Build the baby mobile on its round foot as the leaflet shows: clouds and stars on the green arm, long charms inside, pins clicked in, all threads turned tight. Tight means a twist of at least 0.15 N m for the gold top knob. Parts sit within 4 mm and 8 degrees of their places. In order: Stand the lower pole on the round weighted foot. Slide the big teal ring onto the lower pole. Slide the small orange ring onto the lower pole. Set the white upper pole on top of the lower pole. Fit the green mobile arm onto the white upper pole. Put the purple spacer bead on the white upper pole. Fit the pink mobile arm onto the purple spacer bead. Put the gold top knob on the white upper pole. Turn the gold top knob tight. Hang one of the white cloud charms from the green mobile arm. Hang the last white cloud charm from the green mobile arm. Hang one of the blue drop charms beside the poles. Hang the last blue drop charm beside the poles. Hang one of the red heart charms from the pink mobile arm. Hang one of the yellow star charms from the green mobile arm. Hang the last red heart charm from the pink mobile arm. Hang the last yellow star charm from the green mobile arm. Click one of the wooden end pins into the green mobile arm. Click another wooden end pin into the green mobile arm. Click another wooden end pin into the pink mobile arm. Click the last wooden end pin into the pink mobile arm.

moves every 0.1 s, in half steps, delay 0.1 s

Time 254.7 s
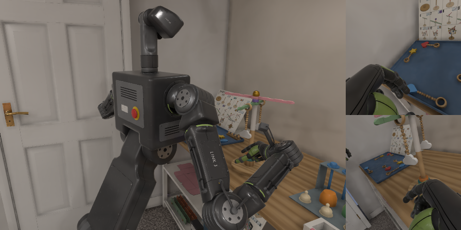C515 R568596457434560546552492585047t515504625i516589626m506543574r490540566l479539560e531593370 L495594617527596511479517404031t515476624i523431625m506430625r490460566l478461560e408577563

hold
hold
L503502501500504500500t500498500i500501500m500501500
L515526516496522506500t500495499i500502500m500502500
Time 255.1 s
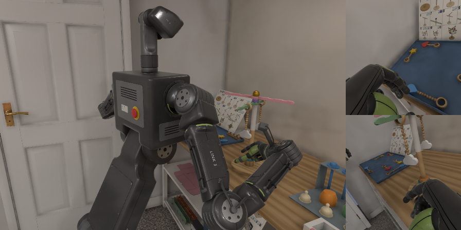C515 R568596457434560546552492585047t515504625i516589626m506543574r490540566l479539560e531593370 L495594617527596511478517404031t515476624i523431625m506430625r490460566l478461560e408577563

L530552533492542512500t501482495i499508498m500508497r500499498l501500498
L541566550491556516500t500494499i500503500m500503500r500499500l501500500
L546568557494562517500t502483495i499509498m500508497r500500498l501500498
L549562560503564518500t500501501i501500500m500500501r500500501l500500501
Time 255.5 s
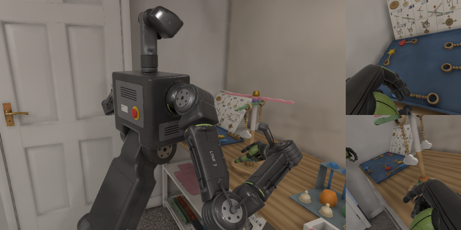C515 R568596457435560546552492585047t515504625i516589626m506543574r490540566l479539560e531593370 L502606624518598497447507416014t515465622i523436625m506436624r490459565l479461559e412573568

L552556557509564518500t499509503i501497501m500498502
L550556551513562516500r500500502
L547560544515556516500m500498501
L529564525510536509500
